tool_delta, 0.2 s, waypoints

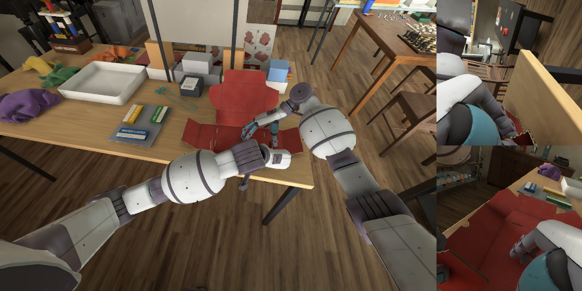R 191 607 492, -10 96 -26, -99 -7 13, 119, tips 22 -14 152, 30 129 153, 7 131 155. L 212 570 389, 8 71 70, -99 -1 12, 0, tips 23 -50 153, 29 -67 155, 6 -68 154. Base. Camera 630, 0 79 61, 100 0 0

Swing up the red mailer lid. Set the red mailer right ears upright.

R499499512503502501500t499501500i500501500m497500502 L493501502500502500500t501476490i499517492m500507496 B500500500
